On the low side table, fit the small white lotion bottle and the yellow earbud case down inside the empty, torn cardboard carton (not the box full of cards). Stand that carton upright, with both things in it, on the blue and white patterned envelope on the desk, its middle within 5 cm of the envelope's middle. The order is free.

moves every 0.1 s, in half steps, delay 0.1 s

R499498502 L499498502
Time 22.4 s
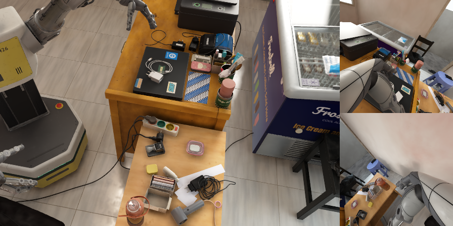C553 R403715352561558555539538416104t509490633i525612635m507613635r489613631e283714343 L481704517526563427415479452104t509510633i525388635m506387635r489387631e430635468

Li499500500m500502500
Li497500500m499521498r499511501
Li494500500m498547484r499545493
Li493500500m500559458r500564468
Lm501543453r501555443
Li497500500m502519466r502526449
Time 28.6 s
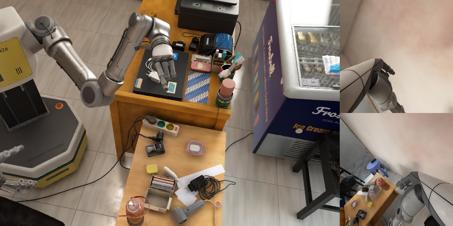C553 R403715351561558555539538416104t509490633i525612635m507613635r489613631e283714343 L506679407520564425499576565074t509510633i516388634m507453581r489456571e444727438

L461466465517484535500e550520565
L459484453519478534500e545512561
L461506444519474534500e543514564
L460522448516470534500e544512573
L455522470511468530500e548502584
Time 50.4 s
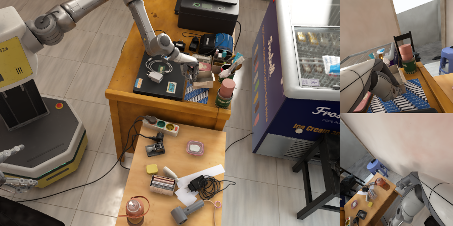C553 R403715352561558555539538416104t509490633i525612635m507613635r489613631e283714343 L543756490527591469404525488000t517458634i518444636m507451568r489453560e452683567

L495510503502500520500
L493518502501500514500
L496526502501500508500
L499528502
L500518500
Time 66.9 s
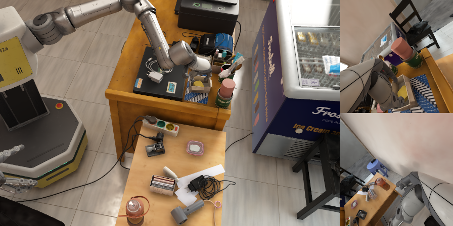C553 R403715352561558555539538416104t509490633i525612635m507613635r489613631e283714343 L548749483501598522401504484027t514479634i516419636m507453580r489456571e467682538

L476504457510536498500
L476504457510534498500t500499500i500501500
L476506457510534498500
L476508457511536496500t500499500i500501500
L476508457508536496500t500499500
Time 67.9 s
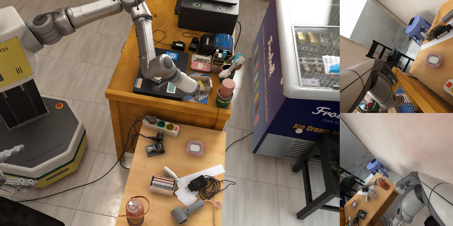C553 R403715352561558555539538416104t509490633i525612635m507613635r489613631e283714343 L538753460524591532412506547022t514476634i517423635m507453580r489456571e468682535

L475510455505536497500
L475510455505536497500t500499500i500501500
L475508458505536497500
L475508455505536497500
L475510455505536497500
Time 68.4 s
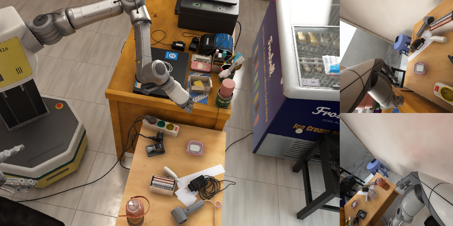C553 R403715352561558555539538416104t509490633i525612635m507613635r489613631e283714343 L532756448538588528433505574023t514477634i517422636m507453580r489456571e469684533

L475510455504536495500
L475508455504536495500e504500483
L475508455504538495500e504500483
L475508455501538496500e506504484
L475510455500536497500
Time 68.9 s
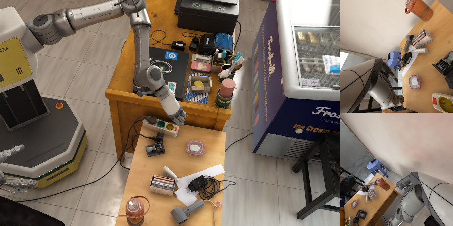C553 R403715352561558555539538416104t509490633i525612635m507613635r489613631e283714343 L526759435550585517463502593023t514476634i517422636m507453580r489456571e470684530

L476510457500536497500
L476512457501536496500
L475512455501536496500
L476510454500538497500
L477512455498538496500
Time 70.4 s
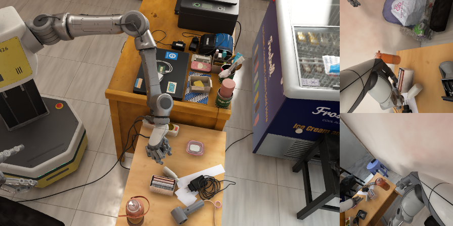C553 R403715351561558555539538416104t509490633i525612635m507613635r489613631e283714343 L513778396548579463561500579023t514476634i517422636m507453580r489456571e475692502

L500508497498504499500
hold
L499496502
hold
hold
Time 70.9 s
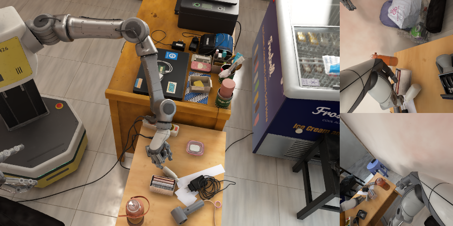C553 R403715351561558555539538416104t509490633i525612635m507613635r489613631e283714343 L514782394546579460565500576023t514476634i517422636m507453580r489456571e475696499

hold
L500498503
hold
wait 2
L505518494i500502500
L513540487500502500500t500495499i500506499m500500499r500500499
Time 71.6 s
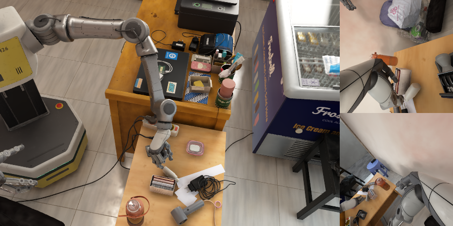C553 R403715352561558555539538416104t509490633i525612635m507613635r489613631e283714343 L514782394546579460565500576023t514476634i517422636m507453580r489456571e475697498

L514550486t500499500i500502500m500500501r500500501
L514544486t500499500i500502500r500501500
L510536491t500496499i500505499m500500499r500500499
L508530494t500499500i499500500m499500500r500501500
L504516495t500497500i500503499r500499500
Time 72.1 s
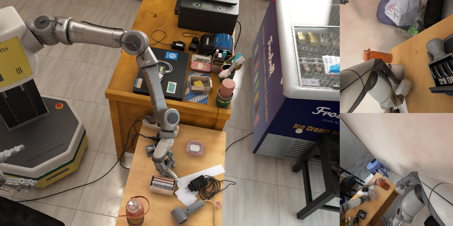C553 R403715352561558555539538416104t509490633i525612635m507613635r489613631e283714343 L518795391546579459566501575016t515473633i517428635m507453579r489457570e475708491

Lt500501501i500497501r500500501
L499496502m500500501
Li500499500
Lt501496500i500505500
Lt501493500i500508500
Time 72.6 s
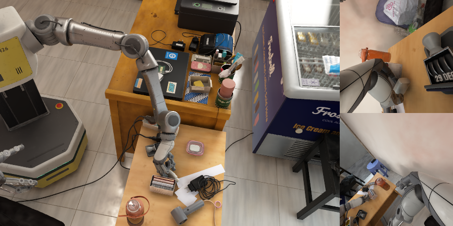C553 R403715352561558555539538416104t509490633i525612635m507613635r489613631e283714343 L519796390546579459566500575017t515473634i517426636m507453580r489457571e475708491

Lt501490500i500511500
Lt500497499i500503499
Lt501493498i501506498m500500498r500500498
Lt501489496i502510496m500500496r500500497
Lt501489497r500500497
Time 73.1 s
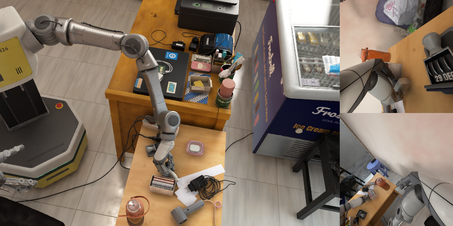C553 R403715352561558555539538416104t509490633i525612635m507613635r489613631e283714343 L519796390546579459566500575008t516467634i517433635m507453580r489457570e475708491

Lt500490498m500500497r500500497
Lt500490498m500500497r500500497
Lt501490497m500500497r500500497
Lt501490497m500500497r500500497
Lt501490497m500500497r500499497
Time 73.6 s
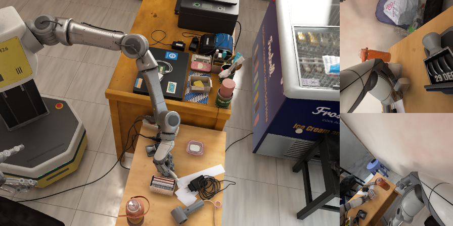C553 R403715352561558555539538416104t509490633i525612635m507613635r489613631e283714343 L519796390546579459566500575007t516466634i517434635m507452574r489456566e475708491

L499492502t501490497m500500497r500499497
L499466502t501490497m500500497r500499497
L499434502t501490497m500500497r500499498
L498410509500498500500t501490497m500500497r500499498
L502398520499496502500t501490497m500499498r500498499
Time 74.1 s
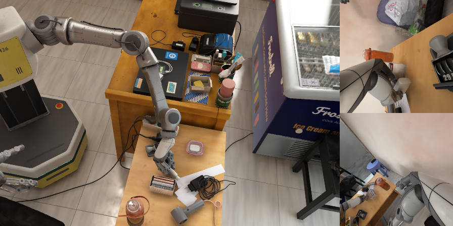C553 R403715352561558555539538416104t509490633i525612635m507613635r489613631e283714343 L519790390546579459566500575007t516466634i517433635m507452570r489455561e475703492

L509398536496494502500t501490497m500499498
L515406551493490502500t501490497
L519422571491486505500t501490498
L523438584491484505500t501490498
L526454594488482505500t501490497
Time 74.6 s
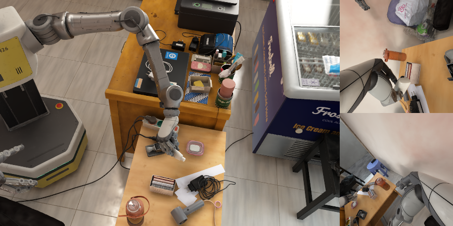C553 R403715352561558555539538416104t509490633i525612635m507613635r489613631e283714343 L522765402548578459560505580007t516466634i517433635m507451567r489453560e474687508

L528466598488480505500t501490497
L529474602488480505500
L528478601486482504500
L528478601486480504500
L528478601489480504500
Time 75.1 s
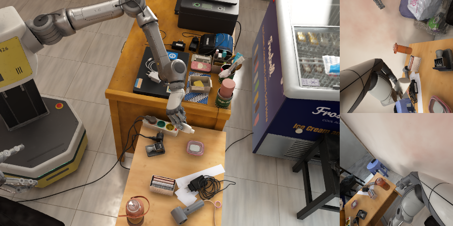C553 R403715352561558555539538416104t509490633i525612635m507613635r489613631e283714343 L530756428552575459544518588007t516466634i517433635m507451567r489453560e470686535

L528476601489482504500
L529478602488482505500
L529478602488480505500
L528478601489480504500
L528478601489482504500
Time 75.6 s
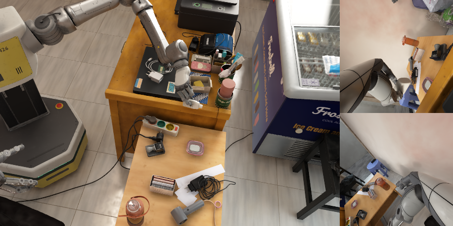C553 R403715352561558555539538416104t509490633i525612635m507613635r489613631e283714343 L539750456556573460526530592007t516466634i517433635m507451567r489453560e461686555

L528480601489482504500
L528484601487480503500
L526492597486480504500
L520506579489480504500
L514520556492484504500e495506509
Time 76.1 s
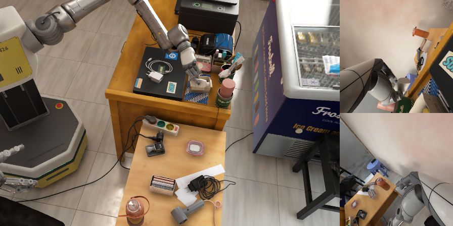C553 R403715352561558555539538416104t509490633i525612635m507613635r489613631e283714343 L547746484560571462508542590007t516466634i517433635m507451567r489453560e453683566

L508514528496490502500e500510503
L501502508
L496498502
hold
hold
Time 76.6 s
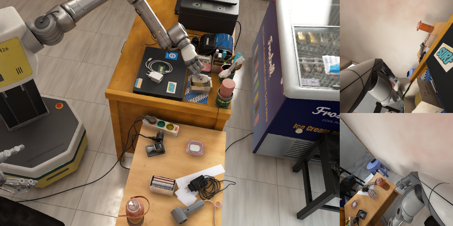C553 R403715352561558555539538416104t509490633i525612635m507613635r489613631e283714343 L550749492561570464500545589007t516466634i517433635m507451567r489453560e451684568

hold
hold
L497496497
hold
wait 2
L497514500500496500500
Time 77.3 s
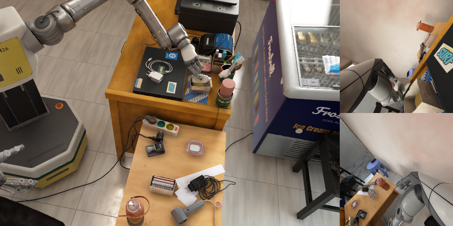C553 R403715352561558555539538416104t509490633i525612635m507613635r489613631e283714343 L550749491561570464500545589007t516466634i517433635m507451567r489453560e451684568

L497532500500492500500
L497538500500494500500
L497530500
L497516500500498500500
hold
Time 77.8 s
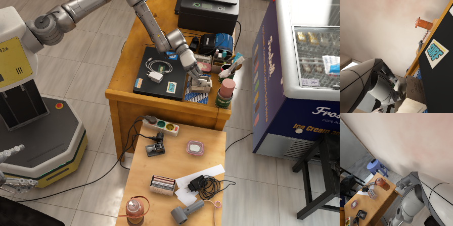C553 R403715352561558555539538416104t509490633i525612635m507613635r489613631e283714343 L550758491563570467496546589007t516466634i517433635m507451567r489453560e454685565

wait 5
L499496502
hold
hold
hold
Lt500495499i500505499
Lt500499500i500501500
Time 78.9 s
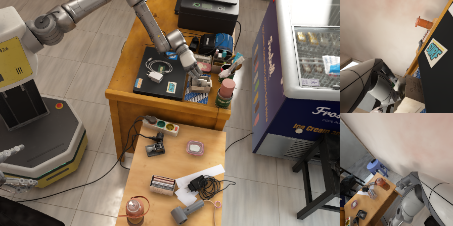C553 R403715352561558555539538416104t509490633i525612635m507613635r489613631e283714343 L550758492563570467496545589007t516466634i517433635m507451567r489453560e454685565

Lt500501500i500499500
hold
Lt500501500i500499500
Lt500501500i500499500
Lt500503500i500497500
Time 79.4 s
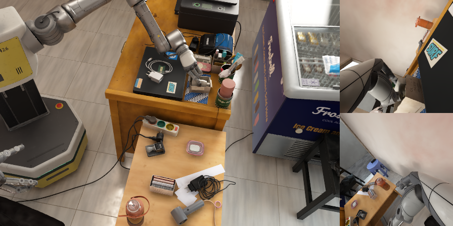C553 R403715352561558555539538416104t509490633i525612635m507613635r489613631e283714343 L550758492563570467496545589010t516468634i517432635m507451567r489453560e454685565

Lm500500501
Lm500501506r500502505
Li500499500r500503506
L496488505t500502500i500498500m500501506r500502505
L497472513m500500502r500501503
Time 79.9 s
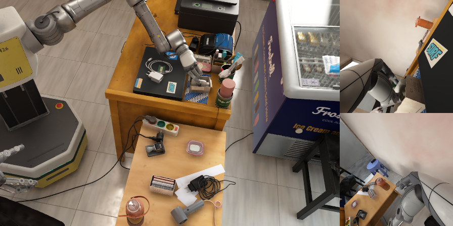C553 R403715352561558555539538416104t509490633i525612635m507613635r489613631e283714343 L550757492563570467496545589013t515470634i517429635m507452572r489455564e454685565

L494452523t499503500i499497500m500500502r500500502
L490434531m500500502r500500503
L480422530t499504500i499497500r500500503
L462420523t499505500i500495500m500500502r500500503
L452430514t500503500i500497500m500500502
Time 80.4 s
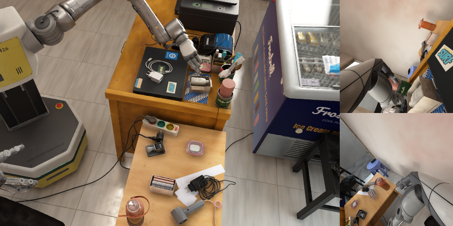C553 R403715352561558555539538416104t509490633i525612635m507613635r489613631e283714343 L548744498563571467496545589018t515473634i516425635m507453576r489456569e446682573

L454444506t499505500i500495500m500500502e458490532
L466464500t499505500i500496500m500500503
L484484500i500496500
hold
hold
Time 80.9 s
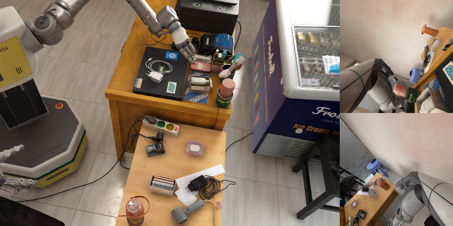C553 R403715352561558555539538416104t509490633i525612635m507613635r489613631e283714343 L538732500563570467496545589029t513481634i516418635m507453579r489456571e436680581

L497498500
hold
hold
hold
hold
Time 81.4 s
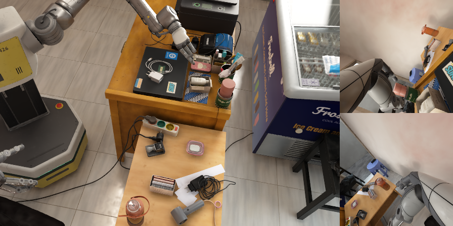C553 R403715352561558555539538416104t509490633i525612635m507613635r489613631e283714343 L538732499563570467496545589030t513481634i516417635m507453580r489456571e436680581

hold
L497496500
hold
hold
hold
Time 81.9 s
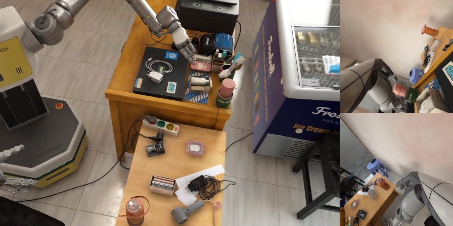C553 R403715352561558555539538416104t509490633i525612635m507613635r489613631e283714343 L538732499563570467496545589030t513481634i516417635m507453580r489456571e436680581

done
